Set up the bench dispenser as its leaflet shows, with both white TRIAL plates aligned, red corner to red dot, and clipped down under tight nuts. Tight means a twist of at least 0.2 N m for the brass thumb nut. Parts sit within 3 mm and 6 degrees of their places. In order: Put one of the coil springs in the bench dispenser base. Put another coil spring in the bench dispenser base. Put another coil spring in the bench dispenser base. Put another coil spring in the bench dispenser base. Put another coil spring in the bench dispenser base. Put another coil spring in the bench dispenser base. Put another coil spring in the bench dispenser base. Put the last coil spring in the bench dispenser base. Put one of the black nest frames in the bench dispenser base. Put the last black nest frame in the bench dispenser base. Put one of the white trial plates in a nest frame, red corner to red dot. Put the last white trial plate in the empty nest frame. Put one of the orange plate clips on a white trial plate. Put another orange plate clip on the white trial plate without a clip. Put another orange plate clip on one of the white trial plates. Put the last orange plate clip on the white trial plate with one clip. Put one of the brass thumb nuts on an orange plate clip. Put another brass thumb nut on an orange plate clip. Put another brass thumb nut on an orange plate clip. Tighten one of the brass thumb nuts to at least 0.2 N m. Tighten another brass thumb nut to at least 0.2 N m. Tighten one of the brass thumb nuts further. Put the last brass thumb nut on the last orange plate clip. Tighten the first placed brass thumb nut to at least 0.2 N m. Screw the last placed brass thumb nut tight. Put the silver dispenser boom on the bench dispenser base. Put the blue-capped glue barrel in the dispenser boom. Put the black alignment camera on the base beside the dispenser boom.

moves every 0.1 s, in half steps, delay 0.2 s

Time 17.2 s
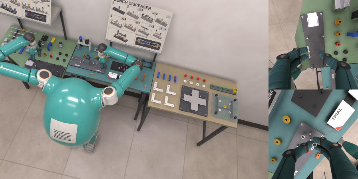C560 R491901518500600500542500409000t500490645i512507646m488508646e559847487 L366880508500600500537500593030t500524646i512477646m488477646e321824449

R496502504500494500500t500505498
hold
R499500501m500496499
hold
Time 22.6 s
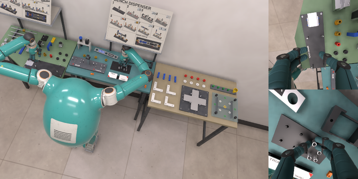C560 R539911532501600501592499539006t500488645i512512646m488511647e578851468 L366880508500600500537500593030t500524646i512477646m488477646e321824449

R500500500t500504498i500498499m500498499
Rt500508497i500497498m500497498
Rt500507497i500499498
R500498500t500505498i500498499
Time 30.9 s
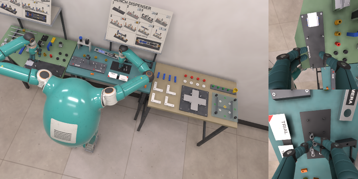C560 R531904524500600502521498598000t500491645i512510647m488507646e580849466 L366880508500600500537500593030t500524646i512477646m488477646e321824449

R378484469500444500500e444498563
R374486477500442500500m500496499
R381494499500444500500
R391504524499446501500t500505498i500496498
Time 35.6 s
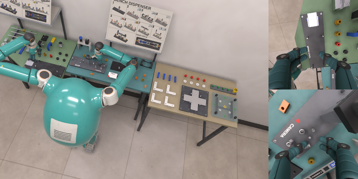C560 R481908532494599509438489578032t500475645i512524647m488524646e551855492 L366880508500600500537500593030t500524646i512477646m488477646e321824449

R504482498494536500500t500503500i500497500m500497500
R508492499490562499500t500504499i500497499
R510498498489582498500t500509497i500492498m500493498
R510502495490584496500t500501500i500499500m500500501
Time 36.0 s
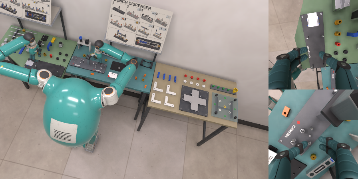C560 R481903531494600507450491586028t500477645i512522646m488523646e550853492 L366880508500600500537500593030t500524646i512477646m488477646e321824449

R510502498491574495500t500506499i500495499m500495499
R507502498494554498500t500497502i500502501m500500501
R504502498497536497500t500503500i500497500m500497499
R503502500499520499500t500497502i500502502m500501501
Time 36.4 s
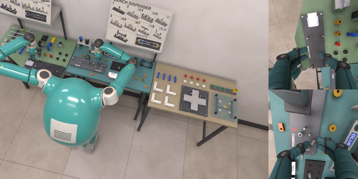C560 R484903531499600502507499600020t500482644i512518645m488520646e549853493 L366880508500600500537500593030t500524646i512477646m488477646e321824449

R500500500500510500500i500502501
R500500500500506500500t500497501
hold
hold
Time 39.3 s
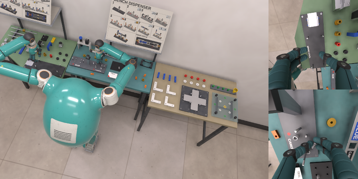C560 R485907532500600501524499597002t500492645i512508645m488514646e549855493 L366880508500600500537500593030t500524646i512477646m488477646e321824449

R540492512534498543500e609518425
R555498511545500558500e632532387
R560502511551500566500
R559510509552500565500
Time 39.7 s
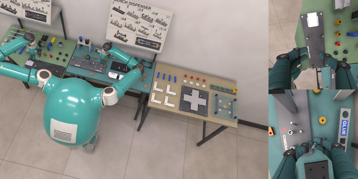C560 R491904535476595520524486596002t500492645i512508645m488514646e563856484 L366880508500600500537500593030t500524646i512477646m488477646e321824449

R554518508551500564500
R544522507542500556500
R536520508528502538500
R525516508515504522500
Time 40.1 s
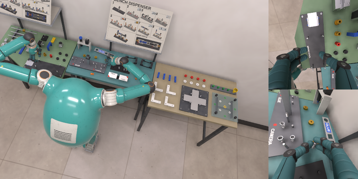C560 R503907537438561549535465587002t500492645i512508645m488514646e585866453 L366880508500600500537500593030t500524646i512477646m488477646e321824448

R512510505
R507506501
R504504501
hold
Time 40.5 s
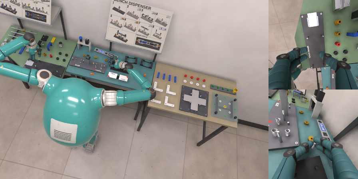C560 R507909538432547556542462583002t500492645i512508645m488514646e588873443 L366880508500600500537500593030t500524646i512477646m488477646e321824449

hold
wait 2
R500504500
R500508500
R500510500
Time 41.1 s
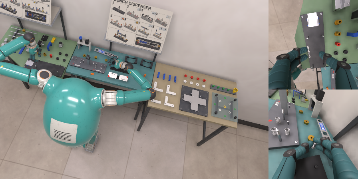C560 R507909538432547556542462583002t500492645i512508645m488514646e588873443 L366880508500600500537500593030t500524646i512477646m488477646e321824449

R500508500
R500506500
R500506500
hold
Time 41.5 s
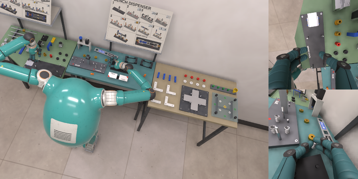C560 R507911538432547556542462583002t500492645i512508645m488514646e587874443 L366880508500600500537500593030t500524646i512477646m488477646e321824449

R500504500
R501502499
R505502497
R505502497
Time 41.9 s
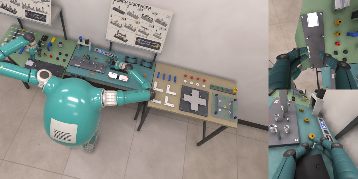C560 R507912538432547556542462583002t500492645i512508645m488514646e587875443 L366880508500600500537500593030t500524646i512477646m488477646e321824449

R505502497
R503502497
R503502497t500501499
Rt500501500m500499500
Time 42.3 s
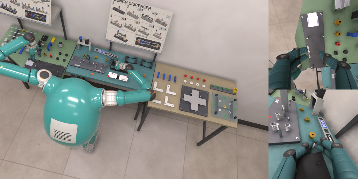C560 R509912537432547556542462583002t500492645i512508645m488514646e588875442 L366880508500600500537500593030t500524646i512477646m488477646e321824449

Rt500499500i500501500m500501500
Rt500498500i500503500m500502500
Rt500496500i500504500m500504500
Rt500496500i500504500m500504500
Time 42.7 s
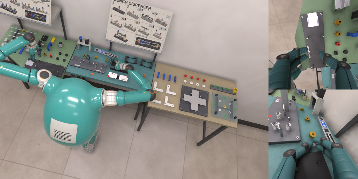C560 R509912537432547556542462583003t500491645i512508645m488515646e588875441 L366880508500600500537500593030t500524646i512477646m488477646e321824449

Rt500494500i500504500m500502500
Ri500503501m500499500
Rt500495500i500505501m500499500
hold
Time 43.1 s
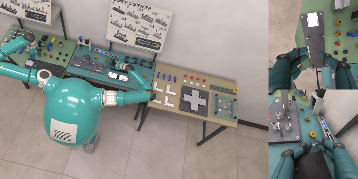C560 R509913537432547556542462583013t500486645i512513645m488518646e588875441 L366880508500600500537500593030t500524646i512477646m488477646e321824449

Rt500495500i500506500m500502500
Ri500504500
hold
Rt500497500
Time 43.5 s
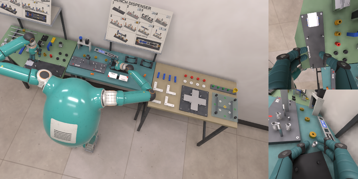C560 R509912537432547556542462583020t500481645i512518646m488518646e588875441 L366880508500600500537500593030t500524646i512477646m488477646e321824449

R501500499
R507492495t500498501
R511484491t500498501
R513478488t500500501
R515476486t500501500e510472485
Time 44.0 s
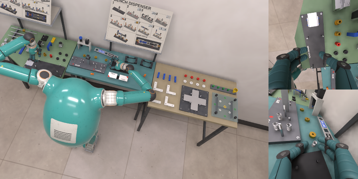C560 R510911536432547556542462583024t500478645i512520646m488519646e588874441 L366880508500600500537500593030t500524646i512477646m488477646e321824449

R514480491
R507488495
R503494497
hold
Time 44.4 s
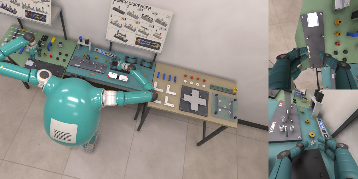C560 R513907534432547556542462583024t500479646i512520646m488519646e590869438 L366880508500600500537500593030t500524646i512477646m488477646e321824449

hold
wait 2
R497500503497500495500
R495498506492498488500t500501500
R491496510478496467500t500504499i500498500m500498500e488478553
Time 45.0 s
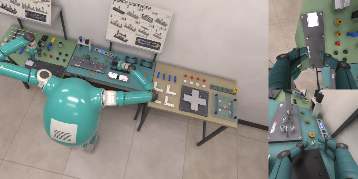C560 R513906534432547556542462583024t500479646i512520646m488519646e590869437 L366880508500600500537500593030t500524646i512477646m488477646e321824449

R488496513463496448500t500503500e473476588
R488494519454498438500t500505498i500497499m500497499
R488494519451498432500t500501500i500498500m500498500
R488496516454496435500t500503500i500498500
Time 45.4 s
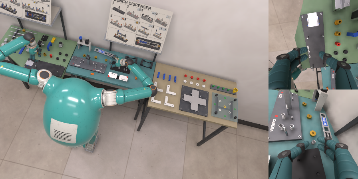C560 R511906535444569545532468589020t500481645i512519646m488518646e588864449 L366880508500600500537500593030t500524646i512477646m488477646e321823449

R487496515457496440500t500499501i500501501m500501501
R489496512466496454500t500501500i500499500m500499500
R492496506477498469500t500499500i500499500m500499500
R496500502485498481500i500499500
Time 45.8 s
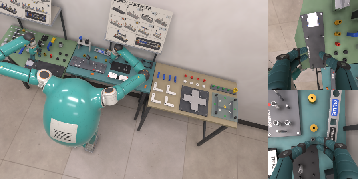C560 R510906539484598514520489597016t500484645i512517646m488517646e570857477 L366880508500600500537500593030t500524646i512477646m488477646e321823449

R497502503492498491500
R497502503
R497500503499498499500
hold
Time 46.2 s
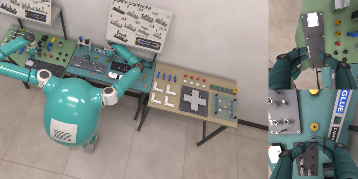C560 R509905540500600501518499598016t500483645i512516646m488516646e561854486 L366880508500600500537500593030t500524646i512477646m488477646e321823449

hold
hold
R497508497501504501500
R494516495501506501500
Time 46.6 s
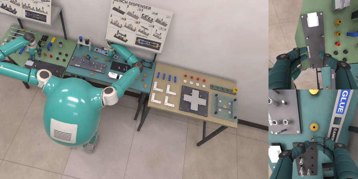C560 R509905540501600500517500599016t500483645i512516646m488516646e560854486 L366880508500600500537500593030t500524646i512477646m488477646e321823449

R494522495499506501500
R496524496
R499524499
R500518500t500503500i500496500m500497500
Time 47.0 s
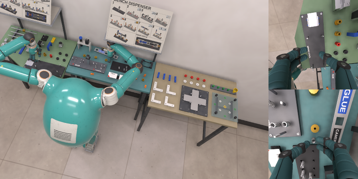C560 R508908539500600500520500598016t500483645i512516646m488516646e560856486 L366880508500600500537500593030t500524646i512477646m488477646e321823449

R500510500t500504500m500496500
Rt500504500i500495500m500496500
Rt500504500i500495500m500496500
Rt500504500i500495500m500496500
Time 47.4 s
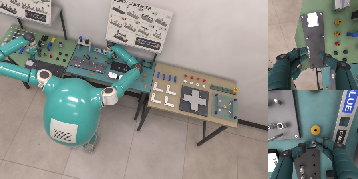C560 R507912539500600500521500598012t500485645i512514646m488514646e560858486 L366880508500600500537500593030t500524646i512477646m488477646e321823449

Rt500504500i500495500m500496500
Rt500499500i500495500m500500501
Rt500501500i500499500m500499500
Rt500504498i500498499m500496498
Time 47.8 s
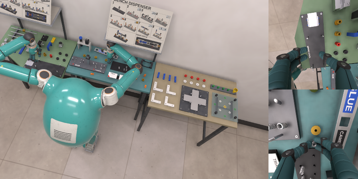C560 R507912539500600500520500598003t500489646i512508647m488511647e560858486 L366880508500600500537500593030t500524646i512477646m488477646e321823449

Rm500496498
R500498500i500498499
R500488500i500498499
R494476498500494500500
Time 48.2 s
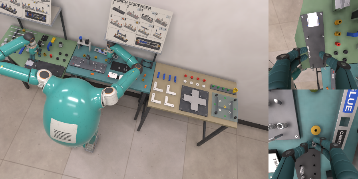C560 R507912539500600500520500598002t500489645i512507646m488510647e560858486 L366880508500600500537500593030t500524646i512477646m488477646e321823449

R474472490501476499500t500503499
R449474482501454499500
R425476473500434500500
R412480467499424501500
